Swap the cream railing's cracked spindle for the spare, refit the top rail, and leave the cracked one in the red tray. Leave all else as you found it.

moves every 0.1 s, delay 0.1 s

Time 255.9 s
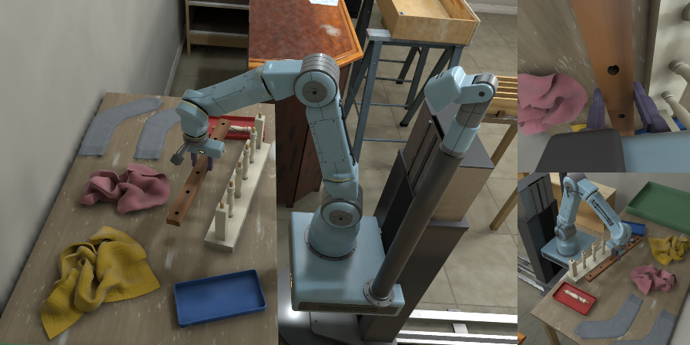C544 R473716483500600500596500473035e549635467

R519447499
R532458498
R545474497
R553491497
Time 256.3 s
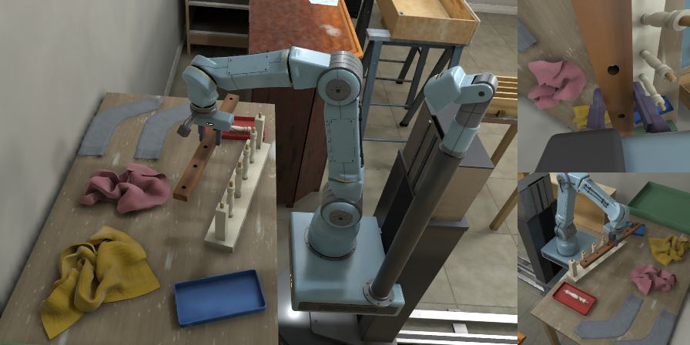C544 R483695482500600500596500473035e565631464

R548505497
R535513498
R519517499
R508515500
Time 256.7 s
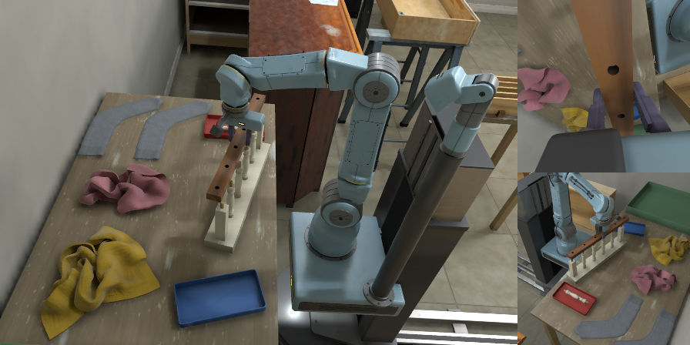C544 R501698481500600500596500473035e579630461

R501509500500499500500
hold
hold
hold
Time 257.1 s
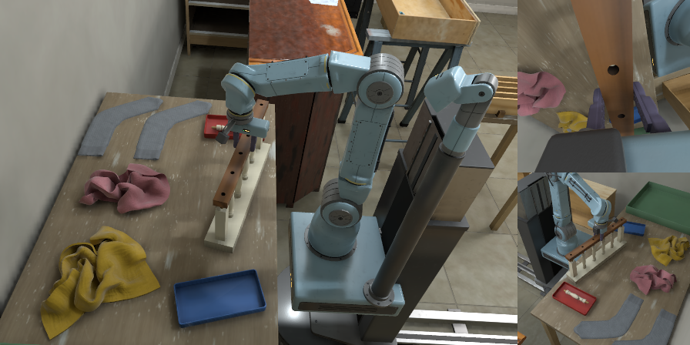C544 R502701481500600500597500474035e579630461

hold
R500501500
R499503499
R499505499
R499505499
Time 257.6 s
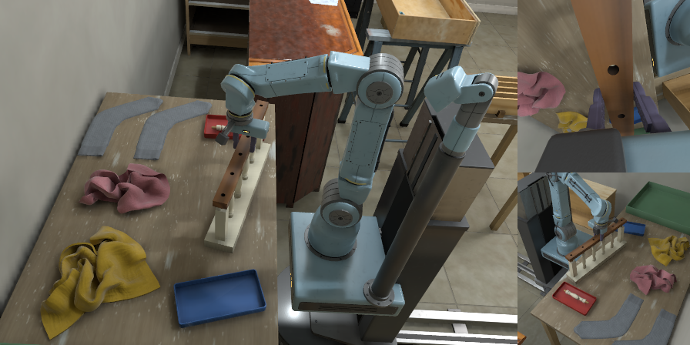C544 R502702481500600500597500474035e579630461

R500505500
R500505500
R500505501
R500505501
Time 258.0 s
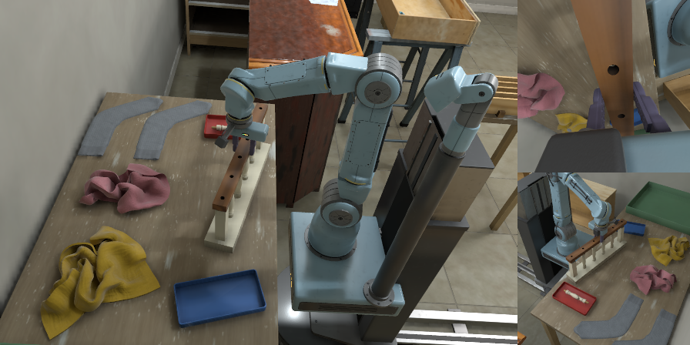C544 R502705481500600500597500474035e578630461

R500506500
R500505500
R500505500
R500505500
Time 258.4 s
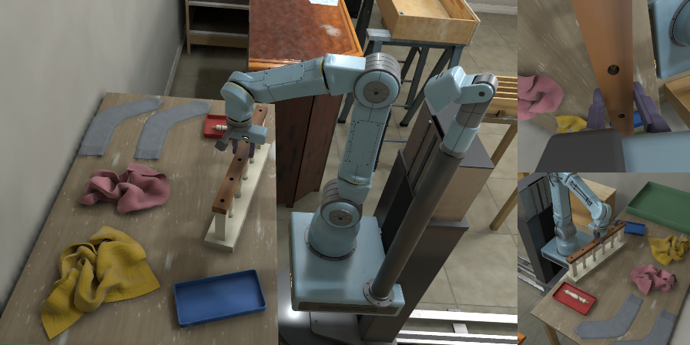C544 R502707481500600500597500474035e577630462

R500505500
R500505500
hold
R500500500
hold
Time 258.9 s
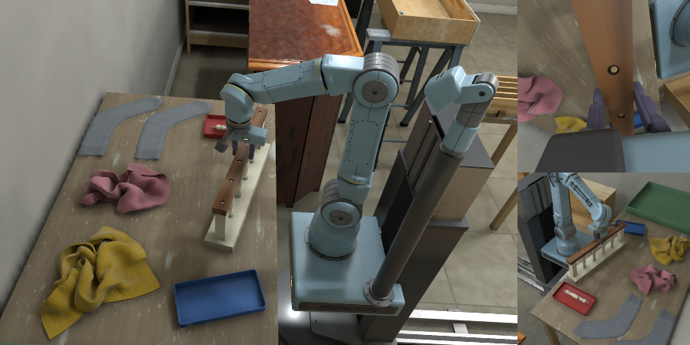C544 R502708481500600500597500474035e577630462

R500500500500500500500
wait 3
R500499500500500500512
hold
hold
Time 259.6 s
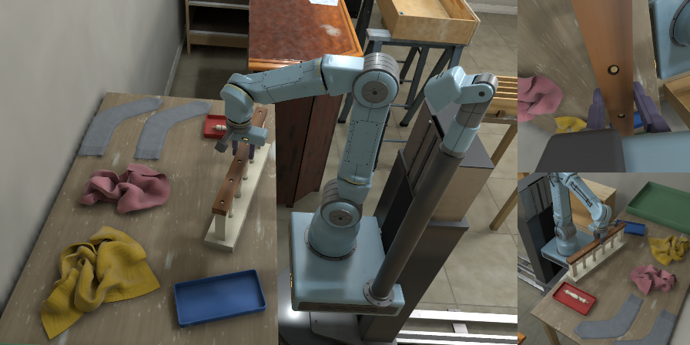C544 R502708481500600500597500474038e577630462

R499499500
R498494500
R497486501
R498471500
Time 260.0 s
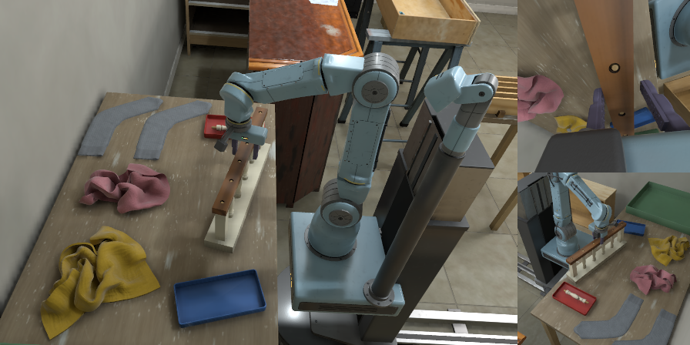C544 R501706481500600500597500474047e577630462

R499459500
R500454500
R500456500
R500466500
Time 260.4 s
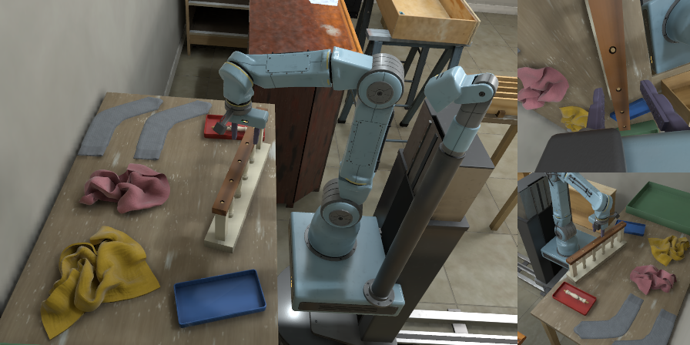C544 R501689481500600500597500474047e580630461

R500479500
R500491500
hold
hold
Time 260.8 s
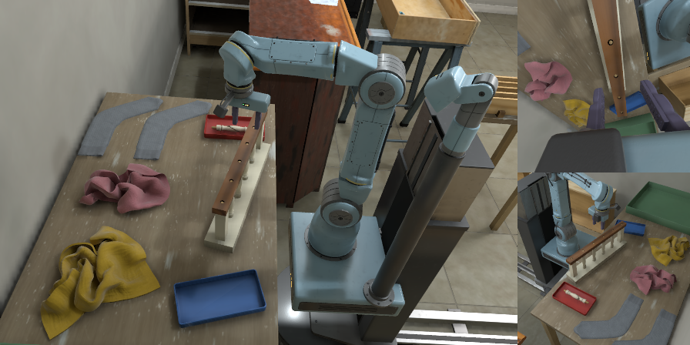C544 R501681481500600500596500474048e580630461

hold
hold
hold
hold
